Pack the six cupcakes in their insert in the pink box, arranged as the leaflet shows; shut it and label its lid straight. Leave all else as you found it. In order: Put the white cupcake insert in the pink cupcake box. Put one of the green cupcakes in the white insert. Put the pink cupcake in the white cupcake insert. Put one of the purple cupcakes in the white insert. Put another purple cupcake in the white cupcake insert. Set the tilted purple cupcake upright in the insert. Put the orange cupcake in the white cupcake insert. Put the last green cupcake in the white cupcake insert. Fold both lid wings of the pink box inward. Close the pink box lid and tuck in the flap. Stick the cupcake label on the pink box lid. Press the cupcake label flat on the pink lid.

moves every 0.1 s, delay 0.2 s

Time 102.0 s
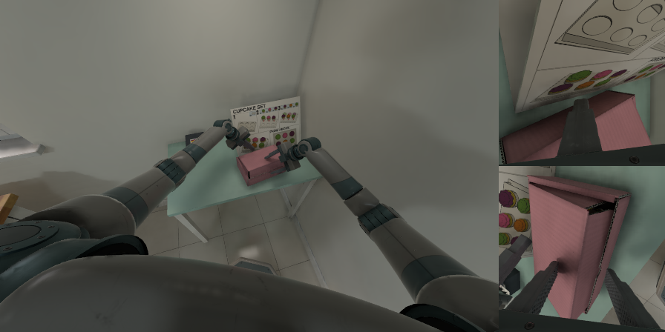C555 R525680379451584525537546419075e599626287 L500684416554581523575441530000e423621325 E511554

R502520494 L441485484510472494507e446528443
R502519495502500501500 L443488486511469494500e456529438
R501516497502500501500 L446490487512468493500e470531436
R501514498503500501500 L448491488513467493510
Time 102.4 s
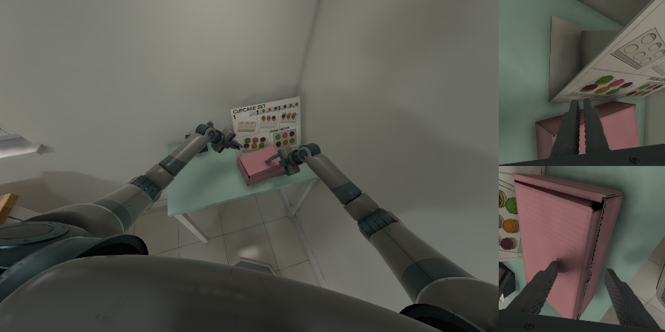C555 R526685378450583527536548420075e599628284 L484678412550576542564435541004e408627313 E511554

R501509498 L448493487513467493500
L448494486514466494505
L446495485514466494500
L445496485514466494505e542537431
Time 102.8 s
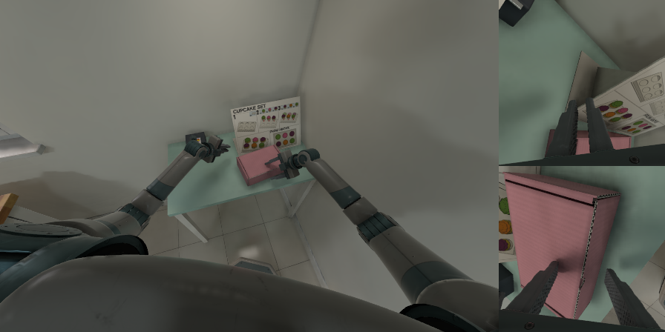C555 R526689378449581529536551422075e599630282 L464676408533564570538424552019e400640286 E511554

L442498485514466494500e554534435
L440501486513466494504
L435503491513466495500
L433505497513466495500
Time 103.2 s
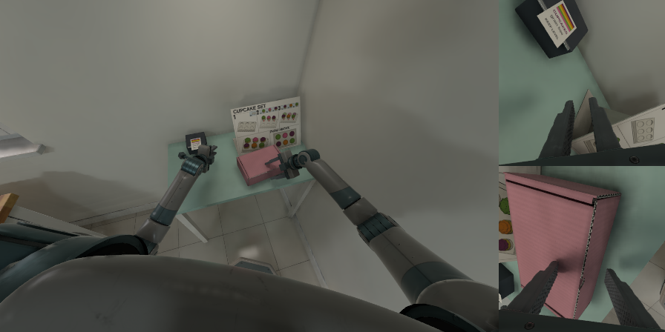C555 R526689378449581530536551422075e599631282 L449674404512552585516415550028e409649270 E511554

L440507505511471496500
L453507510508477497500
L471505509505485498500
hold
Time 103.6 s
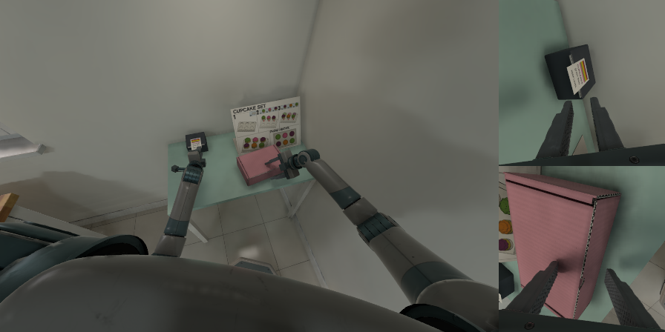C555 R526689378449581530536551422075e599631282 L426676405481539590493408539028e432655259 E511554

L496501501
hold
hold
hold
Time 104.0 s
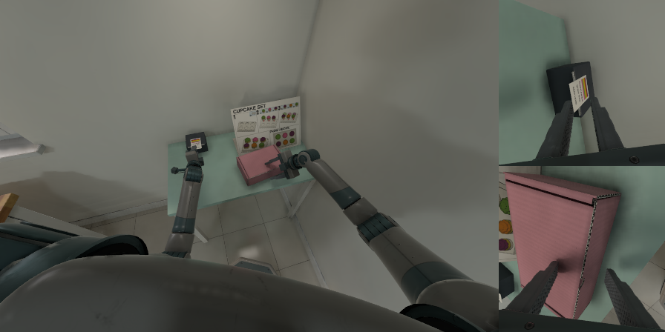C555 R526689378449581530536551422075e599631282 L423676406476538589490407536028e438655261 E511554

hold
hold
Le489499502
Le474498503
Le460496505
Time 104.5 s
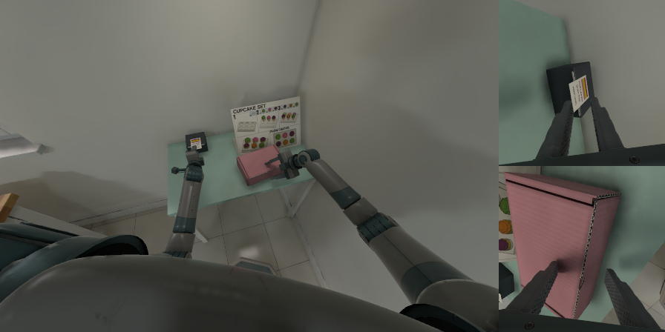C555 R526689378449581530536551422075e599631282 L423677406475538589490407536028e438655261 E511554

Le454494507
Le451491509
Le450489512
Le449486515
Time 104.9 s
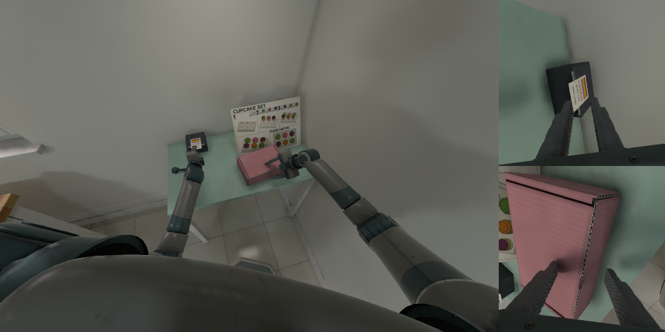C555 R526689378449581530536551422075e599631282 L423676406475537589490407536028e424654262 E511554

Le450484518
Le451481520
Le453479523
Le455477525
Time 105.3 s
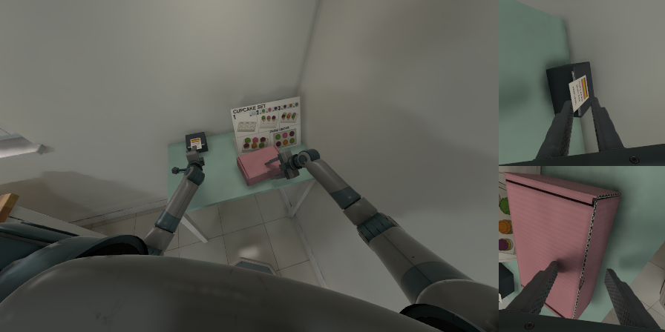C555 R526689378449581530536551422075e599631282 L423677406475537589490407536028e408649267 E511554

L500500499e458475527
Le461473529
Le464471531
L500499499e467470532
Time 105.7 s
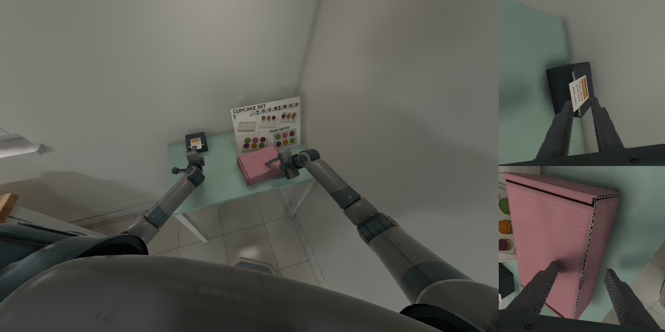C555 R526689378449581530536551422075e599631282 L423677406475537589490407536028e394641275 E511554

Le471470533
Le475470533
Le478469533
Le481469533
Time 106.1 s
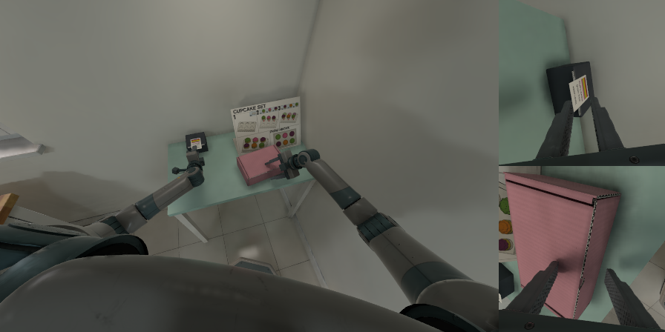C555 R526689378449581530536551422075e599631282 L423677406475537590490407536028e386634282 E511554

Le485469533
Le488470533
Le491470532
Le493471532
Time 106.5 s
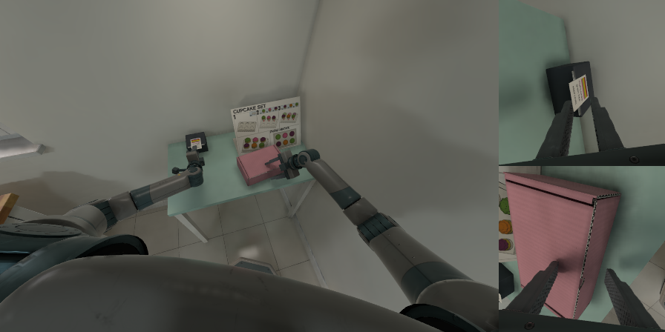C555 R526689378449581530536551422075e599631282 L423677406475537590490407535028e379624292 E511554

L499499499e496476526
hold
hold
hold
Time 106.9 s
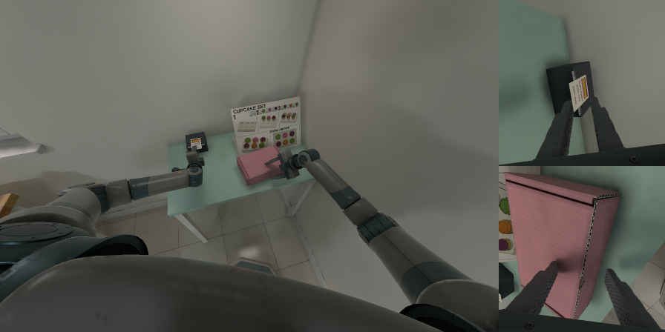C555 R526689378449581530536551422075e599631282 L423677406475537590490407535028e376614303 E511554

hold
L500507505
L498516512
L497521518
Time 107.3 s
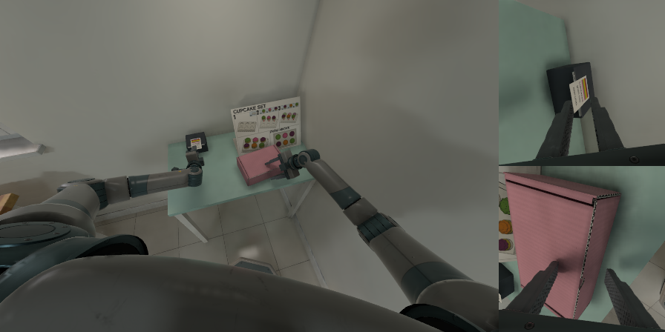C555 R526689378449581530536551422075e599631282 L423677406475537589490407536028e376613304 E511554

L496520520
L496515519
L495510519
L495505518
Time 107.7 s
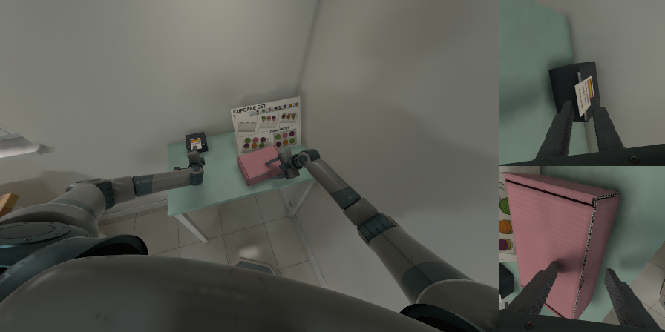C555 R526689378449581530536551422075e599631282 L422683411475537589490407536028e380616305 E511554

L495502517
L496500512
hold
L500499501
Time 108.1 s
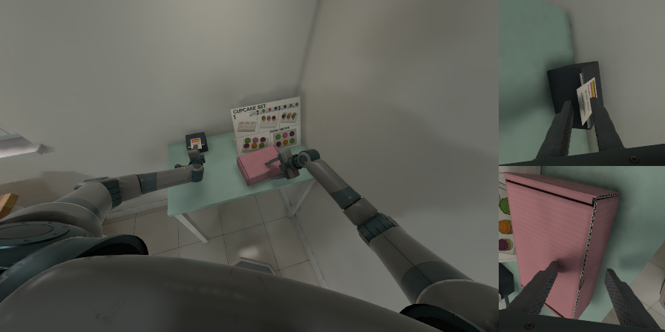C555 R526689378449581530536551422075e599631282 L419686419475537589490407536028e384617308 E511554

L501499499500499500472
hold
hold
L500501499499500500500
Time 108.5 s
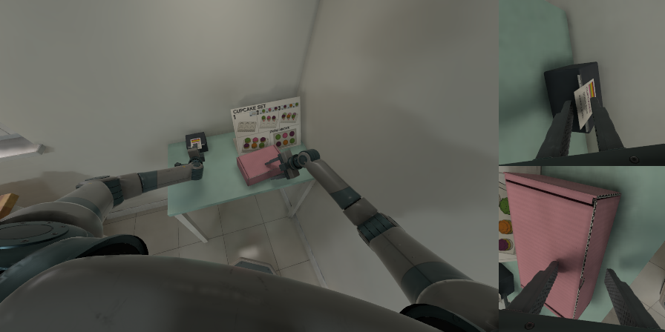C555 R526689378449581530536551422075e599631282 L419686420475537589490407536010e384617308 E511554

hold
hold
hold
R500486500 L500498499
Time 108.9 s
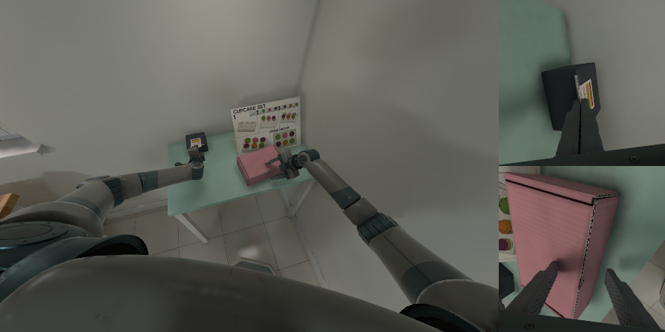C555 R526689378449581530536551422075e599631282 L419685420474536590490407535000e384617309 E511554

R500471501499499499497 L500493500
R501458509502494498500 L500487502e495491506
R502456517505486495468 L499480503
R503467527508478493500 L499473506
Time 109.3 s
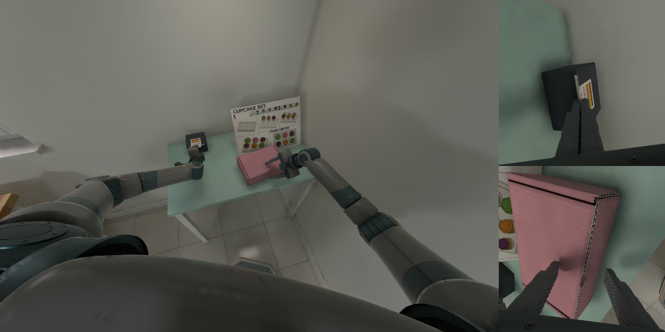C555 R526686378449581529536550421072e600630283 L419685420475537589490407536000e383616308 E511554

R503479536510472491467 L502469505
R504492542511469490500 L515470500500499500500
R505499544512469489491 L531475492500498500500
R506504542511472490500 L549482483501497500500e523511510
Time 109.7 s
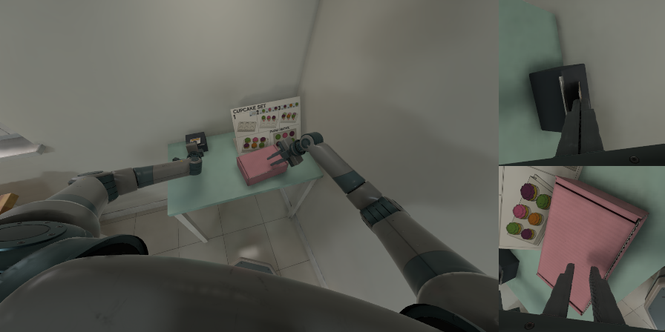C555 R527674388450583524558553438007e598618297 L419676422475538589490407536000e380611310 E511554

R506504536509477492500 L559487477501496500500e533517511
R505502524506485494500 L565491473500496501500
R503500512 L566493472500496501500
L566494471500496500500
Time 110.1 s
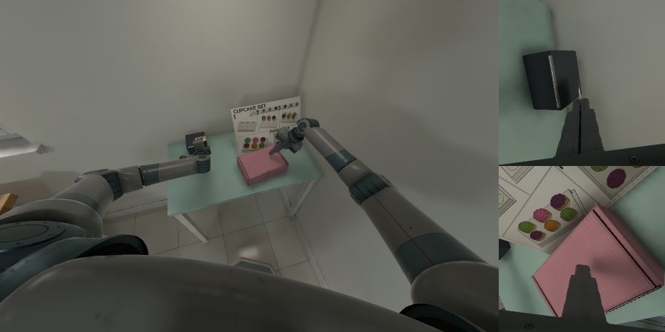C555 R528676401452586517579551465000e588608309 L434670416472538588488407536000e389616313 E511554

L566495471500496500500e553524508
L566495471501496500500e556522508
L567495473501496500500e560520507
L568498476500496500500e564519506
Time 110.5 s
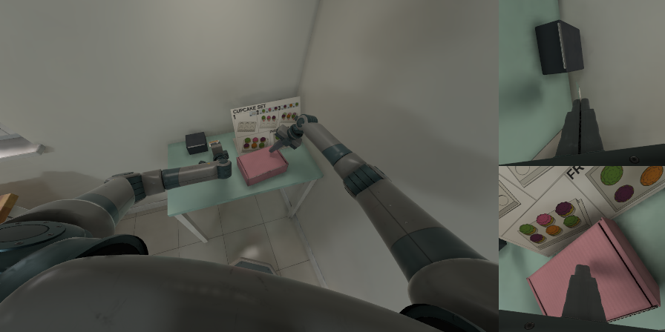C555 R529676403453587517581550470000e586607311 L456669407468538587487407536000e404624315 E511554

L569500480e568517505
L570503482500497500500e570514503
L570504482e571511500
L570504482500498500500e572508498
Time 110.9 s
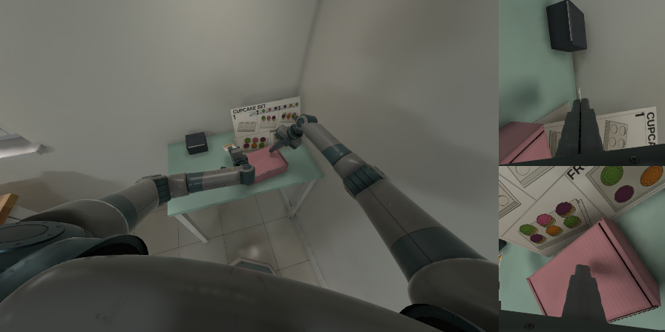C555 R528676403453587517581550470000e586607311 L478669400465538586486407535000e425630317 E511554

L569504481e571505495
L567503481500499500500e569502493
L562503482e565500491
L551503485e553498492
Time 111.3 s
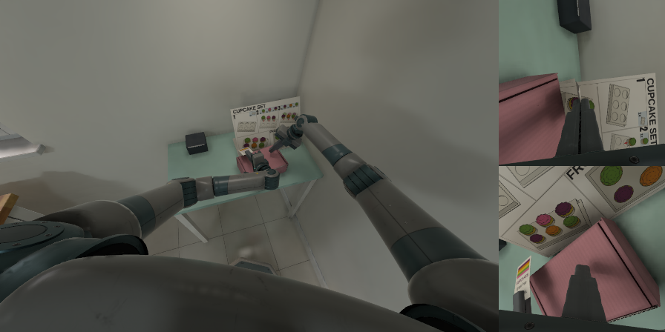C555 R528676403453587517581550470000e586607311 L498670395463538585485407534000e442632316 E511554

L537502488500500500500
L521500493
hold
L502499498
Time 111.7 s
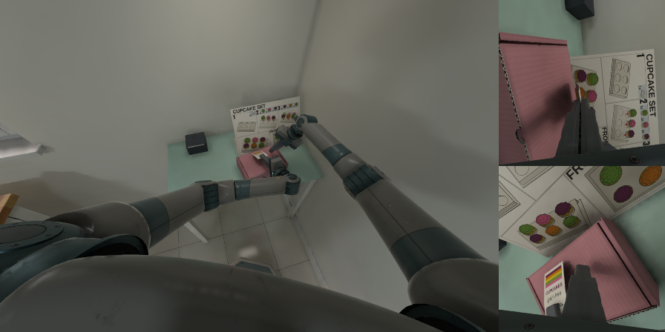C555 R528676403453587517581550470000e586607311 L516672391462537585485407534000e460632313 E511554

hold
hold
hold
hold
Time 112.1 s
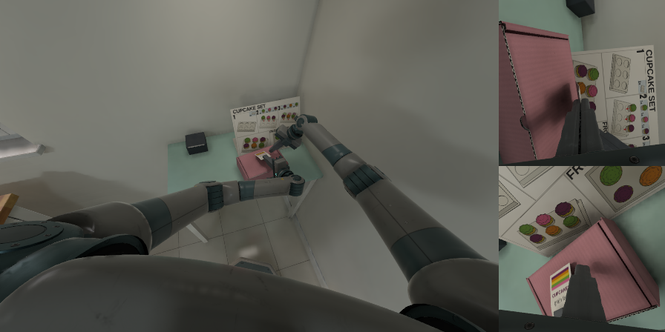C555 R528676403453587517581550470000e586607311 L519672390462537585485407534000e463632312 E511554

L498499500
hold
hold
L499499499
hold
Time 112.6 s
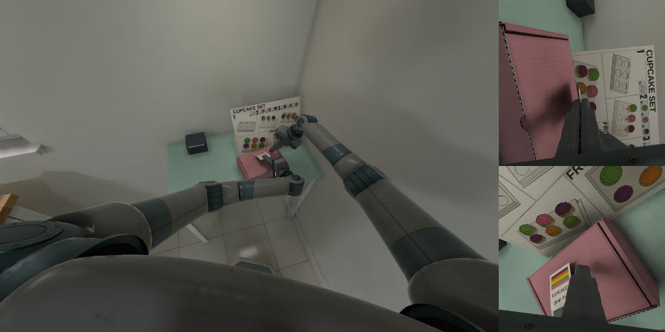C555 R528676403453587517581550470000e586607311 L518672390462537585485407534000e463632313 E511554

hold
L500507497
R497499498 L500514496
R488500496 L501518495
R477501493 L501518495
R468502490 L501516495
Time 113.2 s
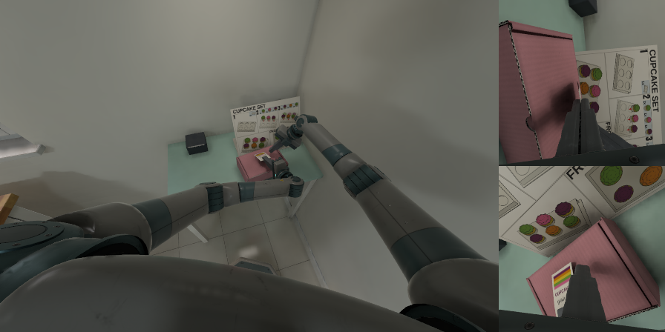C555 R527676403453587517581550470000e585607311 L519676389462537585485407534000e464633311 E511554

R465503489 L501514494
R467506490 L500509495
R472509492 L500504497
R481514494
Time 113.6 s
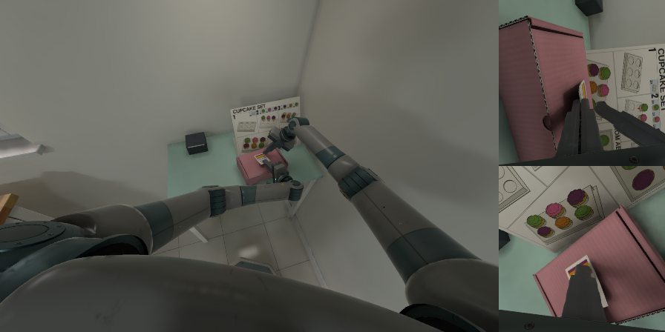C555 R518677401453587517581550470000e583609310 L519680388462537585485407534000e465634309 E511554

R491517496
R496516498
R499513499 L499499499500500500512
hold
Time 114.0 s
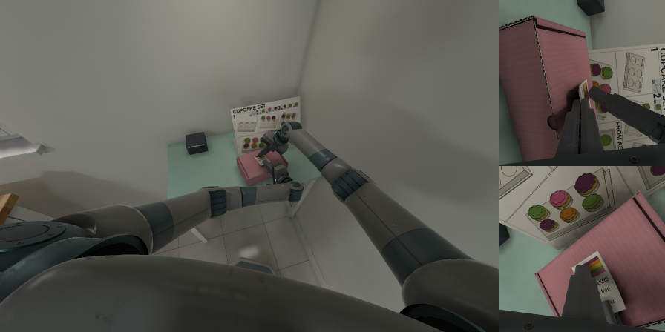C555 R512683399453587517581550470000e577612310 L519681388462537585485407534000e466634309 E511554

R500506499
L500500499
hold
hold
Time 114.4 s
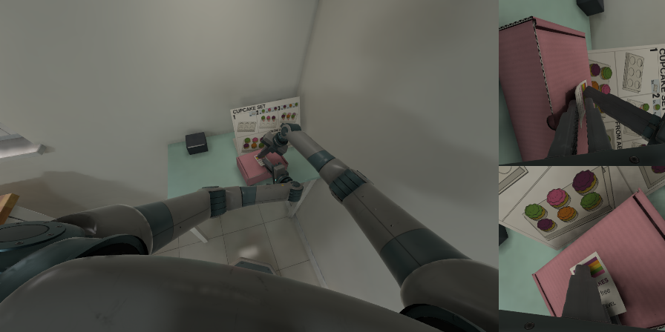C555 R512684400453586518581550470000e576612310 L519681388462537585485407534012e466634309 E511554

L503499493
L506498486
L509497480
R500503499 L509495479500500500488
R503496499 L507489484
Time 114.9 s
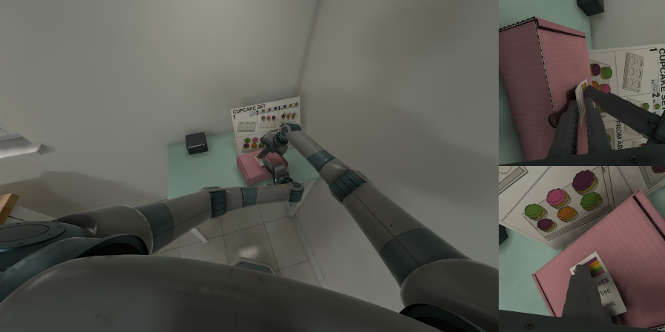C555 R512684400453586518581550470000e576612310 L521681386462537585485407534012e467635308 E511554

R508489499 L502485492
R522488500 L494488509
R534490501 L486494526e492491516
R534499501 L480502542
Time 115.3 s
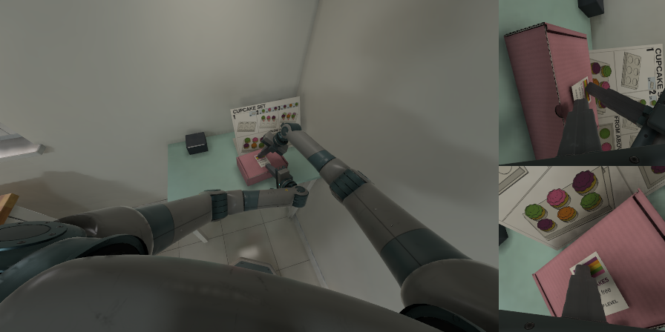C555 R513683399453587517581550470000e577612310 L523678381462537585485407534000e467635306 E511554

R527507500 L476505552
R515511500 L476509550
R507513499 L479511542
L486512526
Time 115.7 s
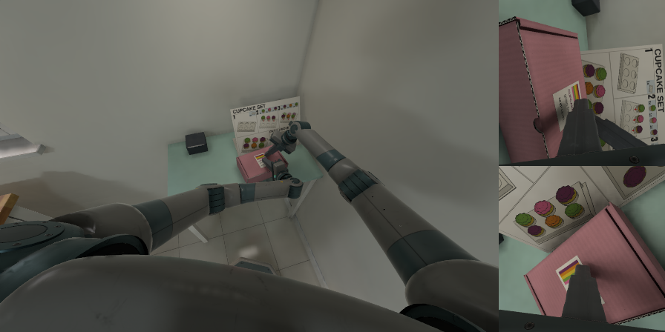C555 R524683400453587517581550470000e583611308 L516678395461537584485407534000e463631313 E511554

R501506498 L493512512
L499509502
L502505496
L506504487
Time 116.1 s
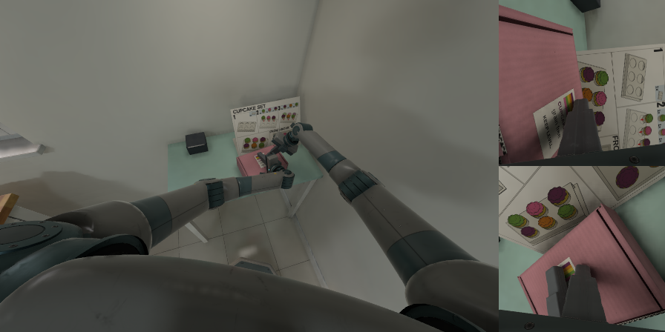C555 R525684401453586518581551470000e584611309 L512682403461537584485407534000e464630315 E511554

L509504479
L513505470
L515505466
L515505465
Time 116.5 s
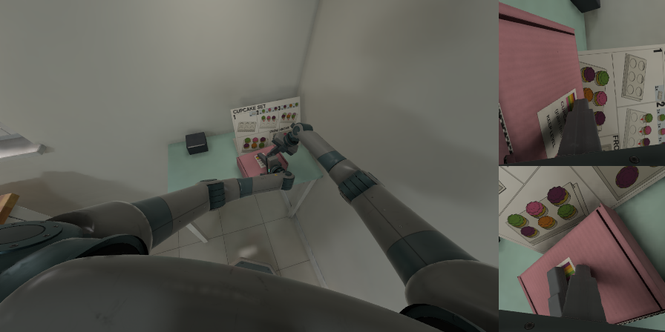C555 R525684401453586518581551470000e584611309 L514682401461536585485407533000e465631313 E511554

L515505466e507506489
L515505467
L514504469
L511504476
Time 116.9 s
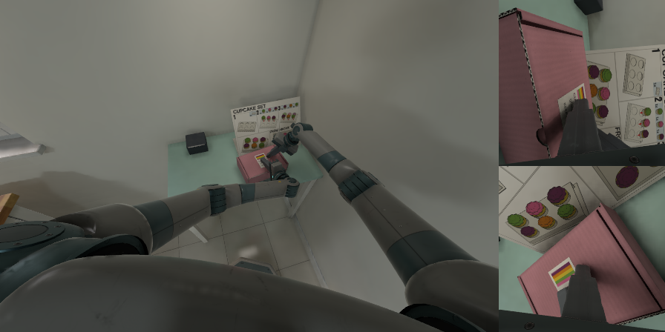C555 R525684401453586518581551470000e584611309 L518682392461535585485407532000e467633310 E511554

hold
hold
hold
hold
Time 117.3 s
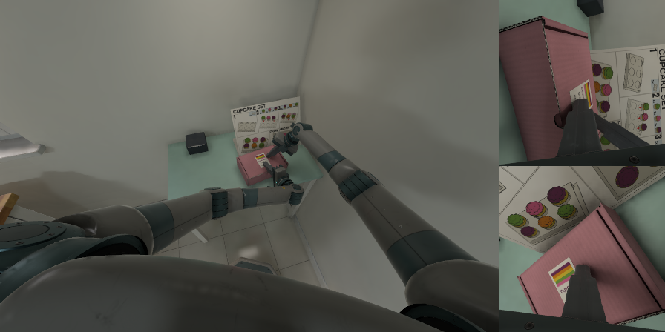C555 R525684401452586518581551470000e583611309 L520682386461535585486406532000e468634308 E511554

hold
R500492498 L502491494
R501478498500501500527 L503477493498500499526
R501460495 L504461491
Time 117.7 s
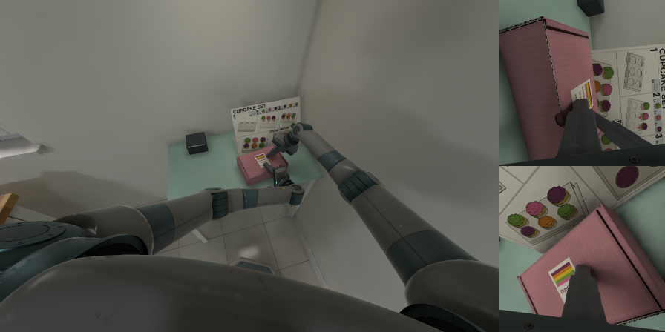C555 R525684401453586518581551470000e583611309 L521682386461536585486407532000e468634308 E511554

R501445490500500500540 L504449489500500499540
R501438485500500500530 L505442484500500500531
R502436484500500500521 L506440482500500500527e503500498
R502443486 L506446484e508505490
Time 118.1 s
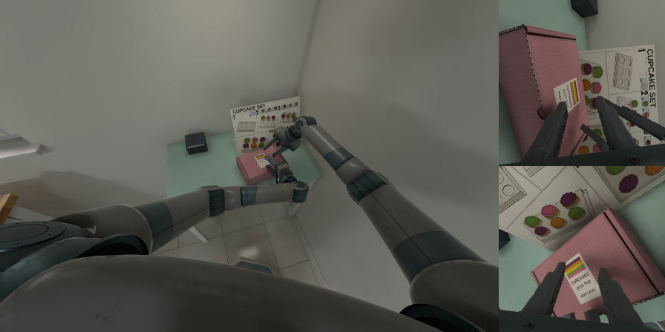C555 R526669398453586518581550469057e591609307 L522668382462538585485407534057e464633310 E511554

R502453489 L504457487e510507486
R500470492 L502472491e508505490
R500485495499499500500 L500485495
hold
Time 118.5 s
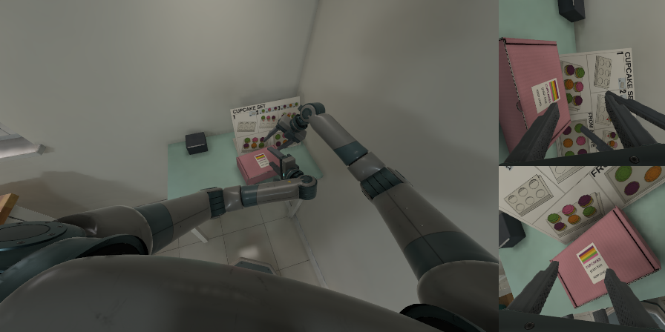C555 R527653394453586519581551469074e598605307 L524653378463538584485408535074e466635307 E511554

hold
hold
hold
hold
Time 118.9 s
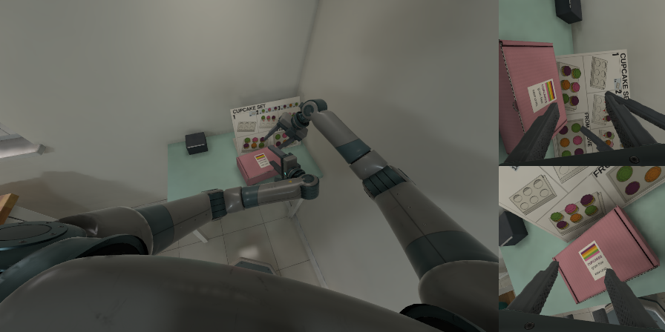C555 R527652394453586517581550469074e598604307 L524651377462538585485407535074e466635306 E511554

hold
R498499499
hold
hold
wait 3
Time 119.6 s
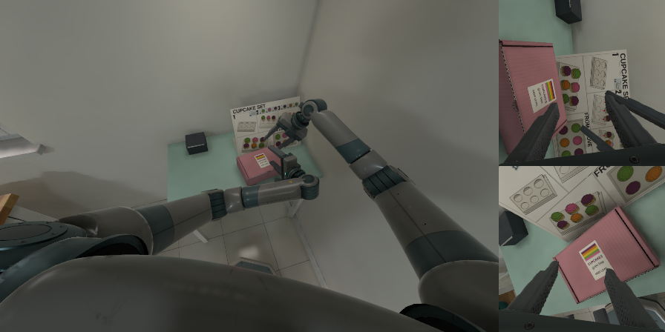C555 R526652394453586517581550469074e598604308 L524652377462538585485407534074e466635306 E511554

hold
hold
hold
hold
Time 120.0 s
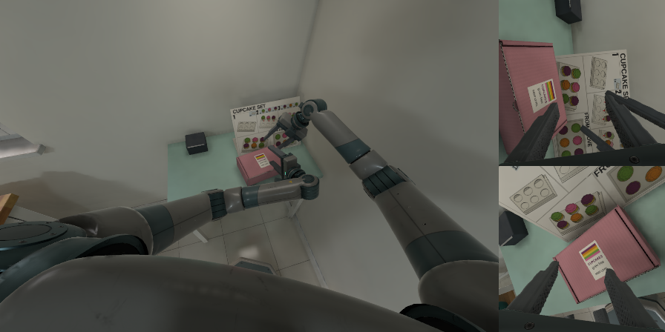C555 R526652394453586517581550469074e598604308 L524651377462538585485407534074e466635306 E511554

hold
hold
hold
hold
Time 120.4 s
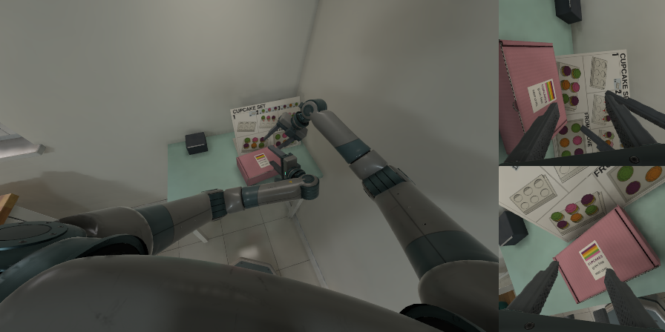C555 R526652394453586517581550469074e598604308 L524651377462538585485407534074e466635306 E511554

done
